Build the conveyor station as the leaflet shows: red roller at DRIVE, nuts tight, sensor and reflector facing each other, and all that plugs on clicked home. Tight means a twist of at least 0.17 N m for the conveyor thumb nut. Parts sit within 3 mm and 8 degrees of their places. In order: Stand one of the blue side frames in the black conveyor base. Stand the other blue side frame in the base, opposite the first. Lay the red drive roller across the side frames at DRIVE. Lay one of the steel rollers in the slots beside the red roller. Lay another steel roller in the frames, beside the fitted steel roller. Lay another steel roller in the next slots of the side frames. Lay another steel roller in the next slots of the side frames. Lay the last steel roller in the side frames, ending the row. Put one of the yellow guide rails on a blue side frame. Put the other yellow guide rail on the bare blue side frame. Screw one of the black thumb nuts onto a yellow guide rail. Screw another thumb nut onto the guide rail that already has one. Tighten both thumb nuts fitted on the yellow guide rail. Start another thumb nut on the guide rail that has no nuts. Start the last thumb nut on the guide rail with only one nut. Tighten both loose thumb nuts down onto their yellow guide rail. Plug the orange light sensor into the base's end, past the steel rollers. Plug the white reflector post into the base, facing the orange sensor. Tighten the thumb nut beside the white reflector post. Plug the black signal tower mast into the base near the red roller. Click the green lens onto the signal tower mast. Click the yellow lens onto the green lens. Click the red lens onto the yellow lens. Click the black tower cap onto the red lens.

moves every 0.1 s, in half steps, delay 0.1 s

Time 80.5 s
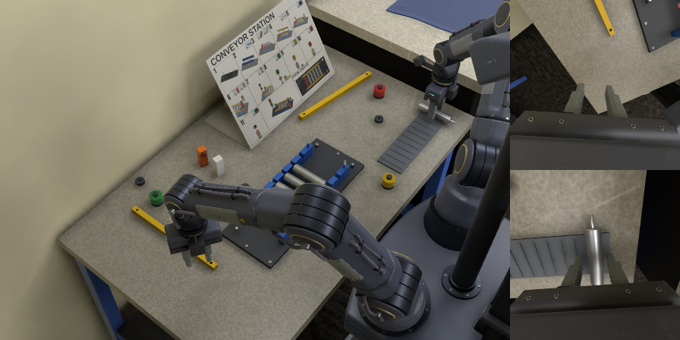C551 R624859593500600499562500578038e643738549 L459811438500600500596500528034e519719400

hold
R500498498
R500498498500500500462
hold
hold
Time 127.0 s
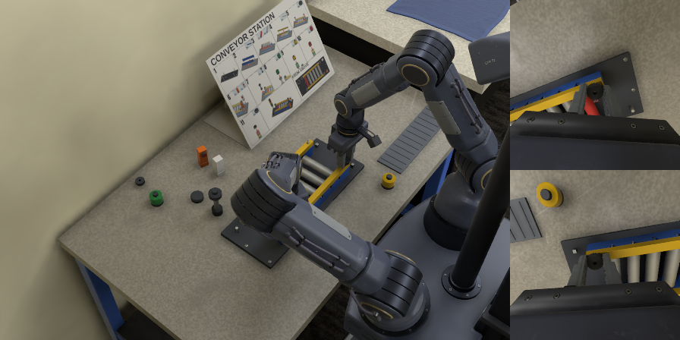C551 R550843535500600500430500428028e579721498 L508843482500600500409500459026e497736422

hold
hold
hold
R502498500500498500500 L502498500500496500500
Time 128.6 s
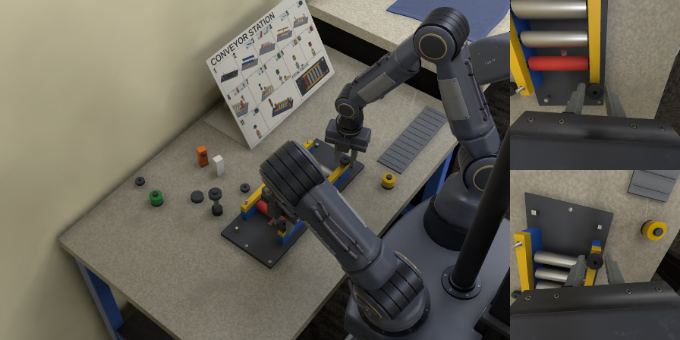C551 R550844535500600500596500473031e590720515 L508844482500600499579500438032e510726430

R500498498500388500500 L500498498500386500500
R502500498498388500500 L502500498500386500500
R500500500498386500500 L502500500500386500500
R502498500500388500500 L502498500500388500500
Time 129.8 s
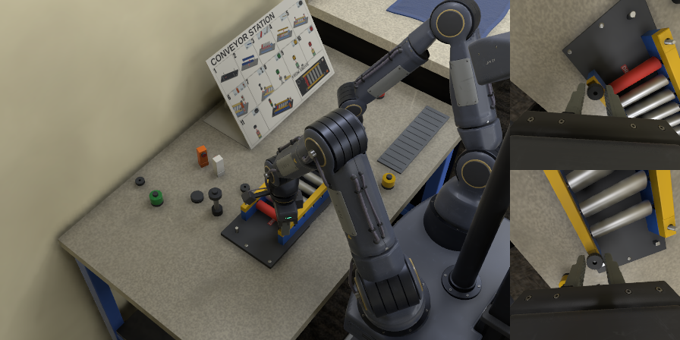C551 R550844535500600500440500580031e602726535 L508844482500600500473500596032e530720444

R502498498500386500500 L502500498498386502500
R502500498500388502500 L502500498498388500500
R500500498500386502500 L500498498500386500500
R500498498500388500500 L500498498500388502500e534506527
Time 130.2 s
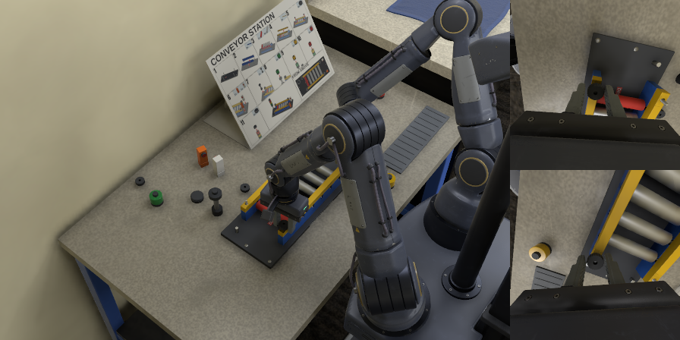C551 R551844534500600500400500509031e605729540 L508844482501600499411501545032e539720450

R500498500500386500500 L502500498500386502500
R502500500500386500500 L502500498500386500500
R502500498500384502500 L502500498500386500500
R502498498500388500500e517530533 L500498498500390502500e556524543
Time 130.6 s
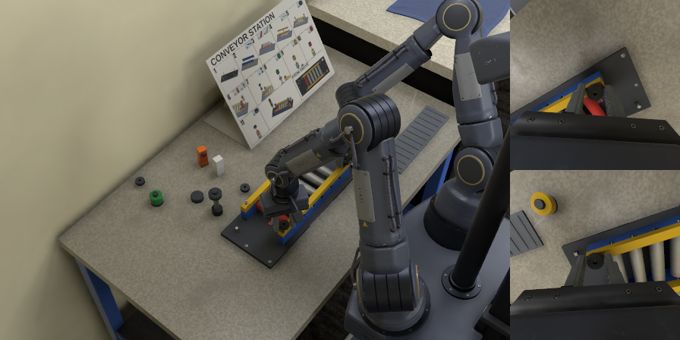C551 R550844535500600500427500432031e607732545 L508844482501600500407500463032e547722456

R500498498500424500500 L500498498500424502500
R500498500500470500500 L500498500500470500500
R500498496 L500500498
R500500496500500500485 L500500498500502500484
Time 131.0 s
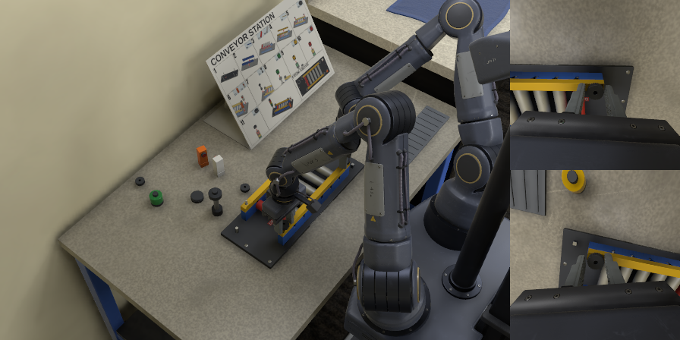C551 R550843535500600500464500407031e610736550 L508843482500600500432500427032e555725462

L502500498
R502498498
hold
hold
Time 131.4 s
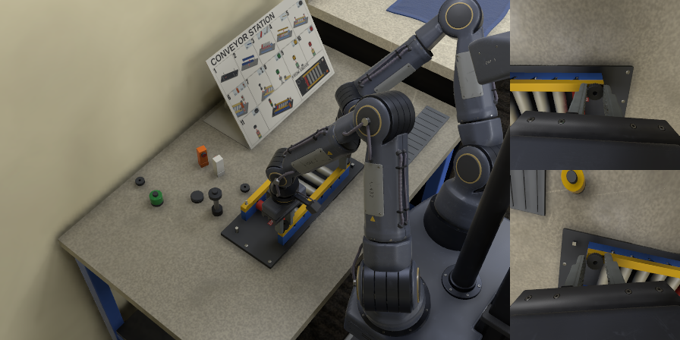C551 R550843534500600500464500407026e610736550 L508844482500600500431500427025e554725462

hold
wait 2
R502500498500546500500 L502498498500546500500
R502500498500594500500 L502498498500592500500
R502500498500612500500 L502498498502610498500
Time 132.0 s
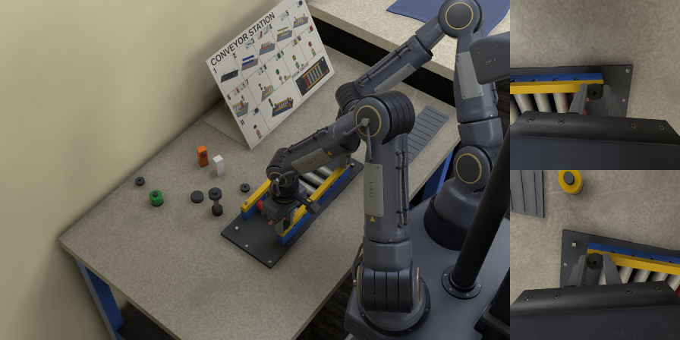C551 R550843534500600500452500412026e609736549 L508844482500600499423499437025e553725461

R502500498500614500500 L502498498500614498500
R502500498500612500500 L502498498500612498500
R502500498500612500500 L502498498500612498500
R502500498500614498500 L502498498500614498500
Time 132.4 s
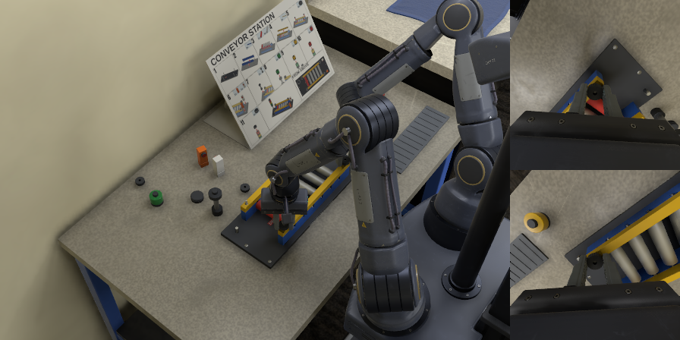C551 R550843534500600500403500476026e607731544 L508844482500600499401500514024e544721454

R502500498500616498500 L502498498500616498500
R502500498500612500500e486490481 L502498498500612498500
R502500498500612498500 L502498498500612498500
R502500498500612498500 L502498498500610498500
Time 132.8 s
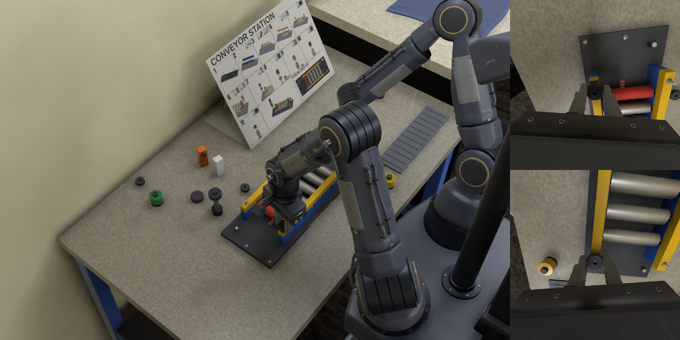C551 R550844534500600500417500556026e604728539 L507844482499600500444500583024e536720448

R502500498500616498500 L502498498500614498500
R502500498500614500500 L502498498498614498500
R502500498500614500500 L502498498498614498500
R502500498500614498500 L502498498500612498500
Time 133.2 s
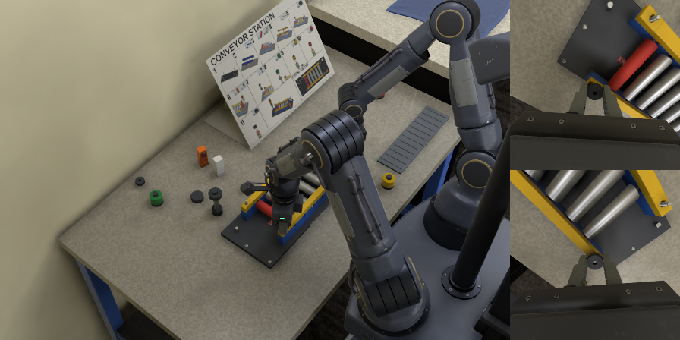C551 R550844535500600500486500599026e601725533 L508844482500600500524500597024e528720442

R502500498500612498500 L502498498500612500500
R502500498500614500500 L502498498500614500500
R502500498500612500500 L502498498500612500500
R502500498500614500500 L502498498500614500500
